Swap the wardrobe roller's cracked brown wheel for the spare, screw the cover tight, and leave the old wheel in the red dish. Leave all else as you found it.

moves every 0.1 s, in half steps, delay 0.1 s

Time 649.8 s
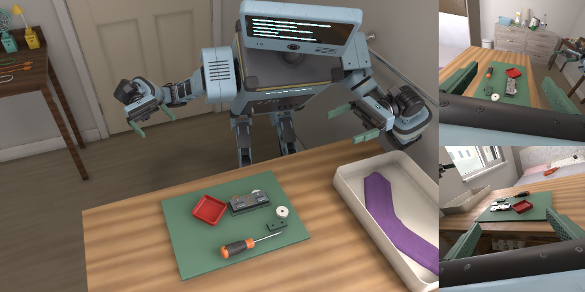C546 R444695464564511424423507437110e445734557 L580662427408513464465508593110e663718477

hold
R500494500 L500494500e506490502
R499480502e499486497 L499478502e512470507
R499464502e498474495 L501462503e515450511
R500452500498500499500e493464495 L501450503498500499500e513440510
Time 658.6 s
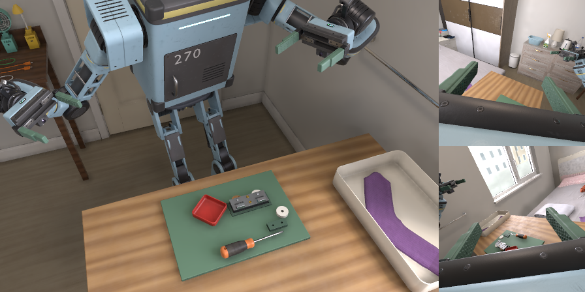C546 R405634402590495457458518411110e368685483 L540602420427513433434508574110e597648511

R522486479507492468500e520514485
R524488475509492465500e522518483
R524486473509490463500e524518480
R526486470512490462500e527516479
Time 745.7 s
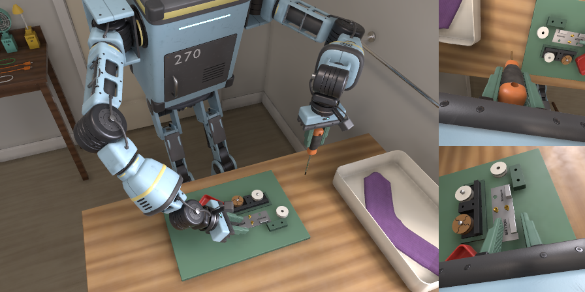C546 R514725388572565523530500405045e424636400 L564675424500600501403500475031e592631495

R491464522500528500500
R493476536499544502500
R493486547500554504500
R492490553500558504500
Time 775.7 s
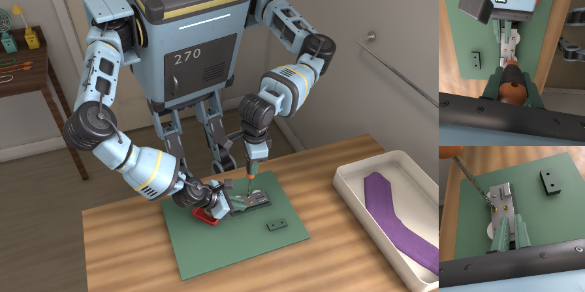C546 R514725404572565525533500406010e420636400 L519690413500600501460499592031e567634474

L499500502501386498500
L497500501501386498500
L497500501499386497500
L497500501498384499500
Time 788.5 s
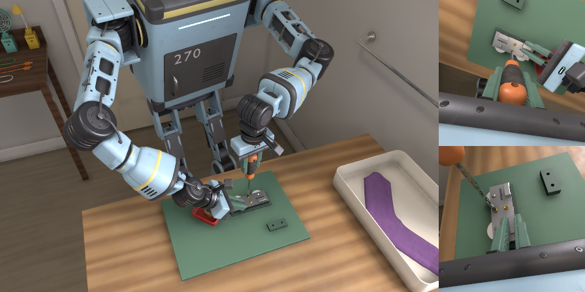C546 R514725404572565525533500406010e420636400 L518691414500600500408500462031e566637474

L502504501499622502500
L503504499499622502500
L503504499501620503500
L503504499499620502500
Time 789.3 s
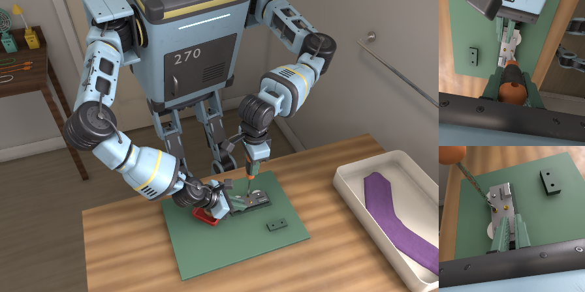C546 R514725404572565525533500406010e420636400 L519691413500600501480499598031e567633474

L501502498499620502500
L499502497499620502500
L499502497500620500500
L499502497500618500500
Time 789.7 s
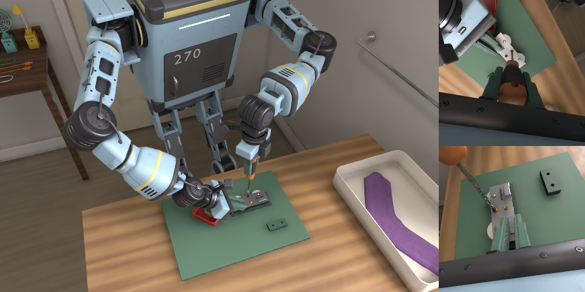C546 R515725404572565525533500406010e420636400 L519691413500600500572500570031e566630473

L499502497501618503500
L498500499499610502500
L498498499499570502500
L500494500500518500500
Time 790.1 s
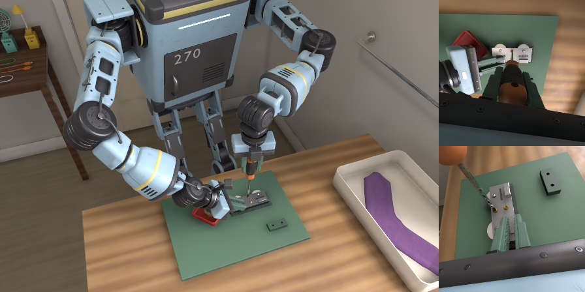C546 R514725404572565525533500406010e420636400 L518691413500600501600500502031e566629473

L500494500500454500500
L502496501499404497500
L504500502501386498500
L502500501500386500500
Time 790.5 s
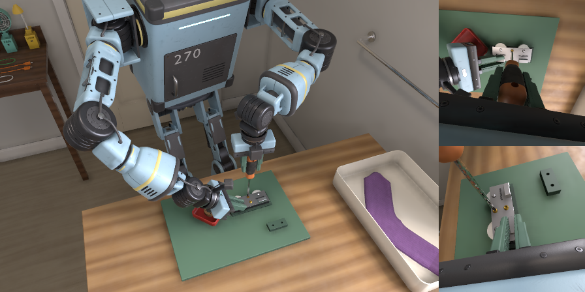C546 R514725404572565525533500406010e420636400 L519690413500600500593500537031e566630473

L502502501500386500500
L502500501499386497500
L501500503499384497500
L499500502501386498500
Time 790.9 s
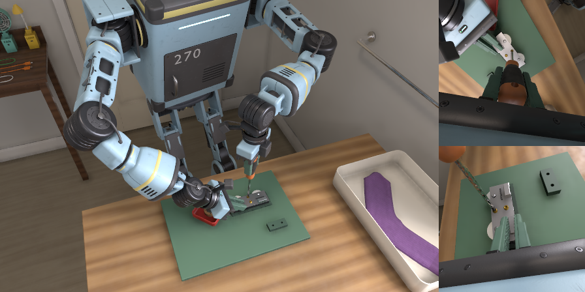C546 R514725404572565525533500406010e420636400 L519690413500600500543500590031e567631473

L499500502501386498500
L499500502501386498500
L499500502501384498500
L499500502498384499500e501516503
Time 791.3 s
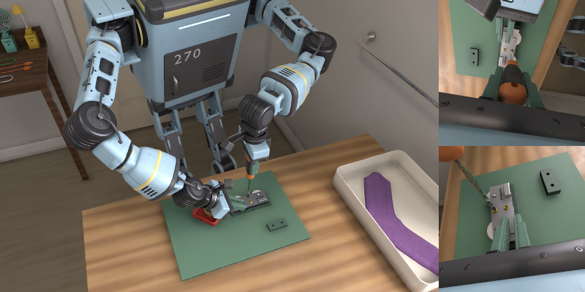C546 R514725404572565525533500406010e420636400 L519690413500600501451499587031e567632474

L497500501499386497500
L498500504501386498500
L497500501501384498500
L498500499499382497500
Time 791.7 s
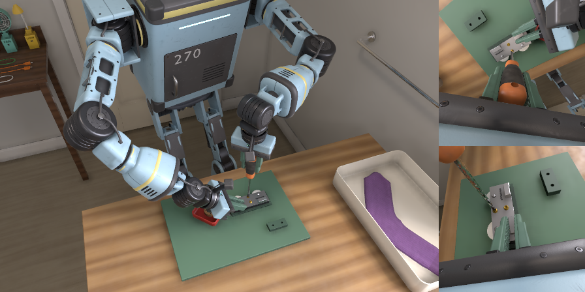C546 R514725404572565525533500406010e420636400 L519690414500600501405500530031e567635474

L498500499499382497500
L497500501501380498500
L498500499500380500500
L499500497499380497500
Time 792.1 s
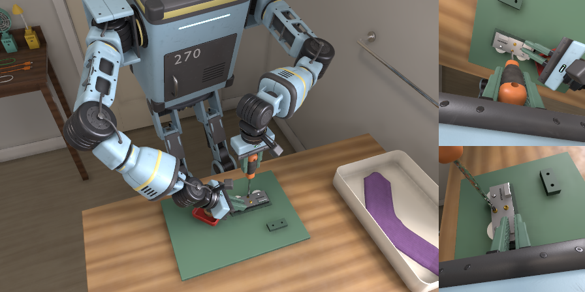C546 R514725404572565525533500406010e420636400 L518690414500600501416500446031e566637474

L498500499501380498500
L498500499501380498500
L499502497501406498500
L500506500500462500500
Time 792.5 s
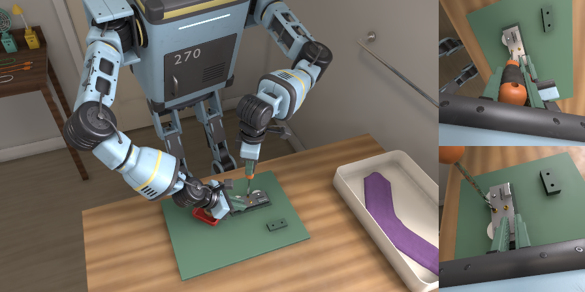C546 R514725404572565525533500406010e420636400 L518690413500600501499501400031e564641474

L500506500500502500500
L500504500
hold
hold
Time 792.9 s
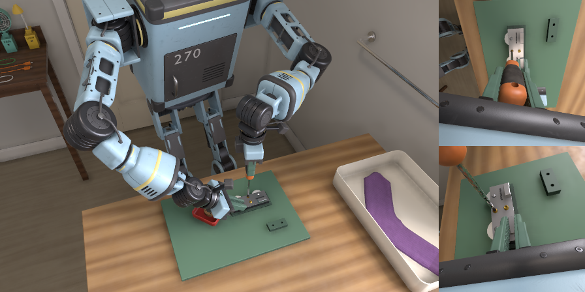C546 R514725404572565525533500406010e420636400 L518691413500600501505501400031e564641474

L499504502499550502500
L501504503499598502500
L502504501501618503500
L502504501501620503500
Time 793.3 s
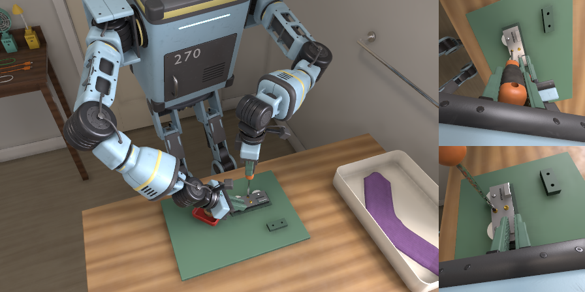C546 R514725404572565525533500406010e420636400 L518691413500600500470500404031e565640474

L502504501499622502500
L501504503499620502500
L502504501499620502500
L502504501499620502500
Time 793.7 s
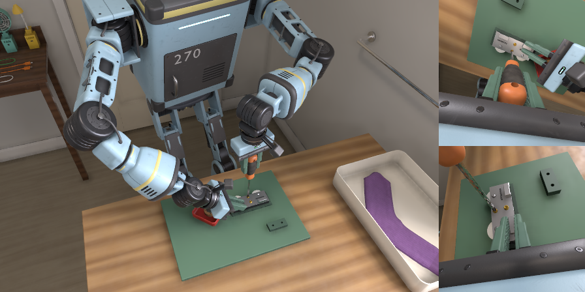C546 R514725404572565525533500406010e420636400 L518691414500600501404500472031e566636474

L503504499499620502500
L503504499499620502500
L503504499501620503500
L503504499499620502500
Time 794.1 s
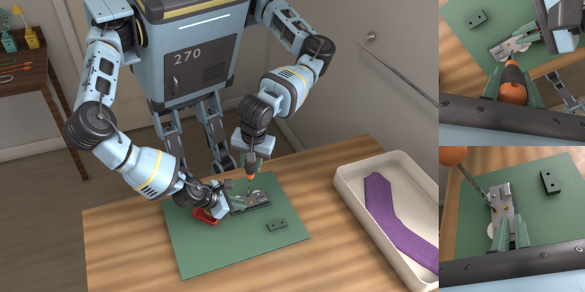C546 R514725404572565525533500406010e420636400 L519691414500600501417500556031e567634474

L503504499499622502500
L502504496499620502500
L502504496499620502500
L501504498499620502500
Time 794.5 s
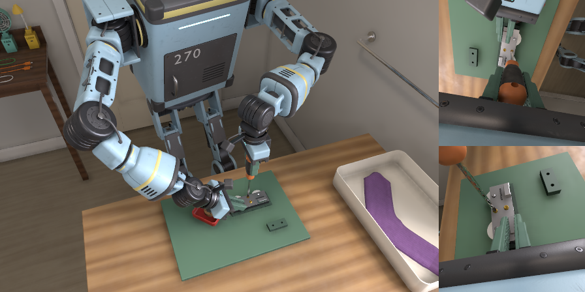C546 R514725404572565525533500406010e420636400 L519691413500600501491499600031e567632473

L499502497499620502500
L499502497499620502500
L499502497499620502500
L499502497499618502500
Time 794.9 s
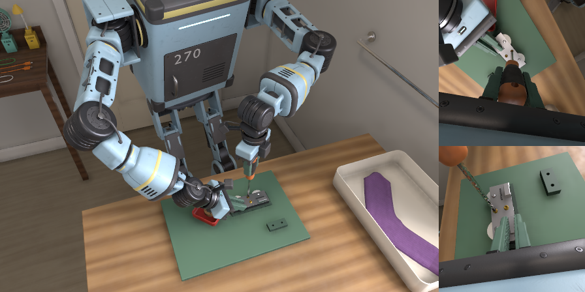C546 R514725404572565525533500406010e420636400 L519691413500600501563499577031e566631473

L499502497499618502500
L498500499499610502500
L498498499499570502500
L500494500500518500500
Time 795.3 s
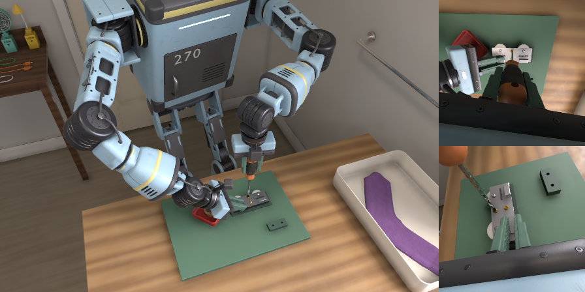C546 R514725404572565525533500406010e420636400 L519691413500600501600500503031e566629473

L500494500498454499500
L500496500499406497500
L502500501501386498500
L502500501500386500500
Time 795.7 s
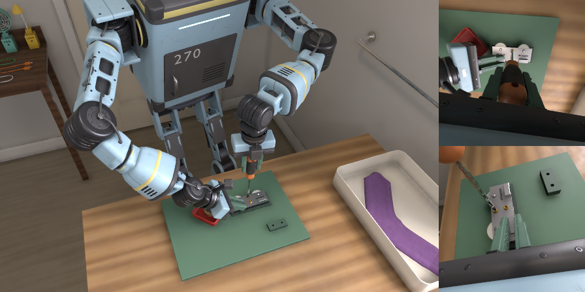C546 R514725404572565525533500406010e420636400 L519690413500600500596500527031e566629473

L504502502500386500500
L502500501501386498500
L502500501501386498500
L499500502499386497500
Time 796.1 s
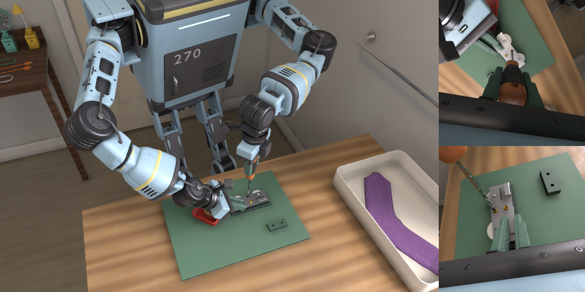C546 R515725404572565525533500406010e420636400 L519690413500600501533499594031e567631473

L501500503499386497500
L499500502501386498500
L499500502500386500500
L498500504501386498500
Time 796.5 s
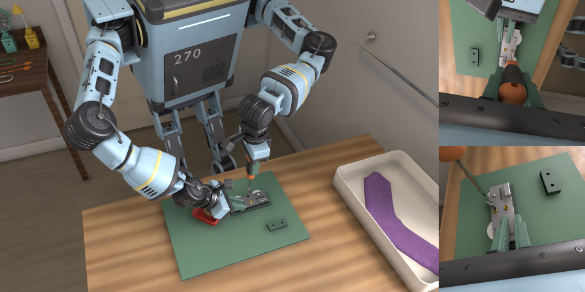C546 R514725404572565525533500406010e420636400 L519690413500600501451499587031e567632474

L499500502501384498500
L497500501499386497500
L497500501499386497500e497516501
L497500501501386498500
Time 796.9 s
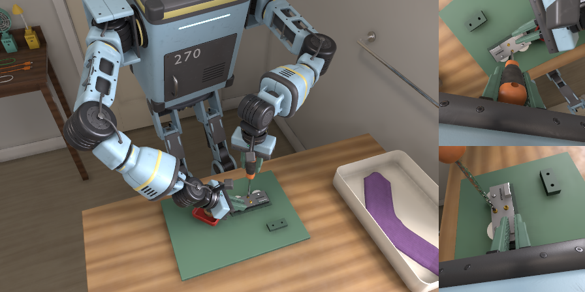C546 R515725404572565525533500406010e420636400 L519691414500600500405500530031e567633474

L497500501500384500500
L498498499499382497500
L498500499501380498500
L496502498501380498500
